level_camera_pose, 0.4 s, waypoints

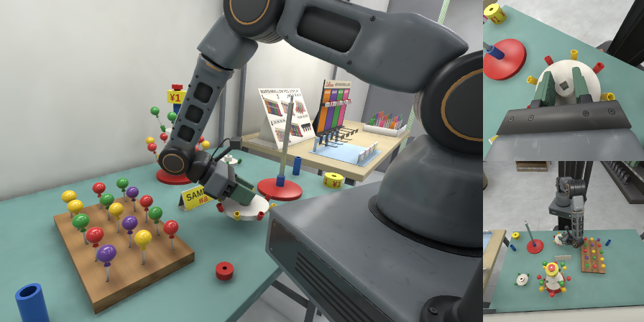R 34 280 552, 88 48 6, 7 -1 -100, 31. Base. Camera 365, 2 34 94, 100 -7 0
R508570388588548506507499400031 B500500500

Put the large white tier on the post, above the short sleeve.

R520533402585547522525499403000
